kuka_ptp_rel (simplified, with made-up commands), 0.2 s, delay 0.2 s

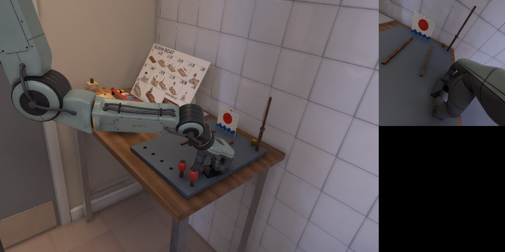R joints 16 5 83 24 -57 -27, 596 -53 860, 0 14 -99, 99 11 1, 32, tips 21 21 132, 21 92 133, 8 52 85, -13 48 75. Torso joints 820. Base. Camera 230 -644 1372, 37 80 -46, 92 -37 10

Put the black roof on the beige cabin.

PTP_REL {A1 0.04, A2 -0.33, A3 2.07, A4 -0.41, A5 -1.59, A6 0.76}
GRIP(15.6)
SET_ring({ring_x 0.5, ring_y 0.3, ring_z -1.3})
